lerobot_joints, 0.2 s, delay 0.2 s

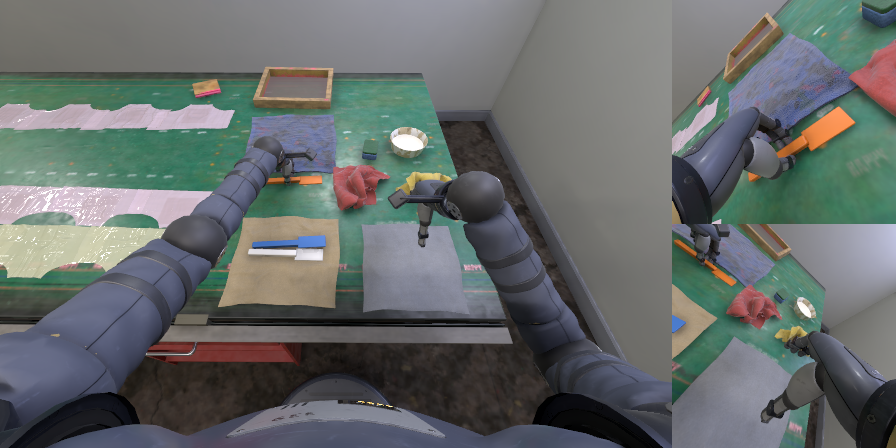R joints 20 27 -24 127 16 -99 34, 480 -181 1012, 0 0 -100, 100 0 0, 96, tips 15 -12 123, 21 106 124, 4 106 125, -13 107 122, -28 104 102. L joints 54 2 -30 31 13 -46 21, 750 153 866, 0 0 -100, -100 -3 0, 14, tips 15 -30 125, 23 -59 125, 7 -58 125, -10 -41 57, -21 -40 52. Torso joints 803. Base. Head 0 55. Camera 122 0 1504, 57 0 -82, 0 -100 0
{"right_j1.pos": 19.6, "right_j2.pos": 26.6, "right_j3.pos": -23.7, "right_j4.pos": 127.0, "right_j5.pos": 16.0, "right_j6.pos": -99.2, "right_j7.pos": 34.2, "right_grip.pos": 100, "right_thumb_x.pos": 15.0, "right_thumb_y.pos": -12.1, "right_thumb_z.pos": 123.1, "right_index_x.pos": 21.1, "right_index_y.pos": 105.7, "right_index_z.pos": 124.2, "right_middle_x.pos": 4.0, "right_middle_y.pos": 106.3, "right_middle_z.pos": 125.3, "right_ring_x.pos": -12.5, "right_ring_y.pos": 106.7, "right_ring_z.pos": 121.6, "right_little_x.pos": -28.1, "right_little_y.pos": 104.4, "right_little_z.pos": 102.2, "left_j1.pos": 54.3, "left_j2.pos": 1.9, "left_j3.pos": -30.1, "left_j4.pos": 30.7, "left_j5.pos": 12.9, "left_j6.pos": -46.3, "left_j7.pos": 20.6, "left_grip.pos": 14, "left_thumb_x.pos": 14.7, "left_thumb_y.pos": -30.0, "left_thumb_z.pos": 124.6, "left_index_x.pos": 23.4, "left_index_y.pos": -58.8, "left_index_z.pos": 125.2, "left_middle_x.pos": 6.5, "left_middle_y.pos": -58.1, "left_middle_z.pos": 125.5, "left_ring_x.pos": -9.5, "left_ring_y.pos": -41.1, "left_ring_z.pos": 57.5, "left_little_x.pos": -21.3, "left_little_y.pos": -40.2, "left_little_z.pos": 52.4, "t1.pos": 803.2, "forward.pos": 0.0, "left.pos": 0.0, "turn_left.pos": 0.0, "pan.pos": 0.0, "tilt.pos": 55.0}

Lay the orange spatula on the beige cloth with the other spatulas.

{"right_j1.pos": 19.6, "right_j2.pos": 26.6, "right_j3.pos": -23.7, "right_j4.pos": 126.9, "right_j5.pos": 16.0, "right_j6.pos": -99.2, "right_j7.pos": 34.2, "right_grip.pos": 100, "right_thumb_x.pos": 14.9, "right_thumb_y.pos": -12.0, "right_thumb_z.pos": 123.1, "right_index_x.pos": 21.1, "right_index_y.pos": 105.6, "right_index_z.pos": 124.2, "right_middle_x.pos": 3.9, "right_middle_y.pos": 106.3, "right_middle_z.pos": 125.3, "right_ring_x.pos": -12.6, "right_ring_y.pos": 106.7, "right_ring_z.pos": 121.6, "right_little_x.pos": -28.2, "right_little_y.pos": 104.3, "right_little_z.pos": 102.2, "left_j1.pos": 49.5, "left_j2.pos": 5.2, "left_j3.pos": -30.1, "left_j4.pos": 45.6, "left_j5.pos": 11.8, "left_j6.pos": -55.1, "left_j7.pos": 22.9, "left_grip.pos": 0, "left_thumb_x.pos": 15.6, "left_thumb_y.pos": -43.4, "left_thumb_z.pos": 120.9, "left_index_x.pos": 23.1, "left_index_y.pos": -54.5, "left_index_z.pos": 124.0, "left_middle_x.pos": 5.7, "left_middle_y.pos": -52.0, "left_middle_z.pos": 123.5, "left_ring_x.pos": -10.2, "left_ring_y.pos": -43.7, "left_ring_z.pos": 55.5, "left_little_x.pos": -21.4, "left_little_y.pos": -41.5, "left_little_z.pos": 51.2, "t1.pos": 803.1, "forward.pos": 0.0, "left.pos": 0.0, "turn_left.pos": 0.0, "pan.pos": 0.0, "tilt.pos": 55.0}
